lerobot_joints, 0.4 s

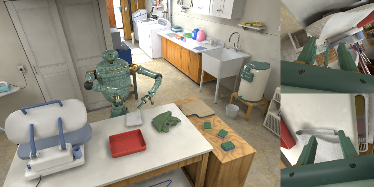R joints 106 8 -120 118 -155 88 6, 438 -13 79, 55 2 -83, -83 0 -55, 44. L joints 26 64 -42 113 119 -40 91, 439 187 74, 34 -82 -47, 82 0 58, 45. Torso joints 342. Base. Camera 1965 -99 1162, -84 17 -51, 25 97 -8
{"right_j1.pos": 105.9, "right_j2.pos": 8.3, "right_j3.pos": -120.1, "right_j4.pos": 117.5, "right_j5.pos": -154.6, "right_j6.pos": 88.2, "right_j7.pos": 5.6, "right_grip.pos": 40, "left_j1.pos": 25.9, "left_j2.pos": 64.4, "left_j3.pos": -41.6, "left_j4.pos": 113.5, "left_j5.pos": 119.0, "left_j6.pos": -39.5, "left_j7.pos": 90.8, "left_grip.pos": 41, "t1.pos": 342.0, "forward.pos": 0.0, "left.pos": 0.0, "turn_left.pos": 0.0}

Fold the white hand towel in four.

{"right_j1.pos": 106.0, "right_j2.pos": 12.6, "right_j3.pos": -112.6, "right_j4.pos": 108.7, "right_j5.pos": -136.5, "right_j6.pos": 80.0, "right_j7.pos": -9.7, "right_grip.pos": 40, "left_j1.pos": 24.9, "left_j2.pos": 68.3, "left_j3.pos": -43.7, "left_j4.pos": 120.6, "left_j5.pos": 103.7, "left_j6.pos": -30.3, "left_j7.pos": 98.8, "left_grip.pos": 41, "t1.pos": 341.9, "forward.pos": 0.0, "left.pos": 0.0, "turn_left.pos": 0.0}
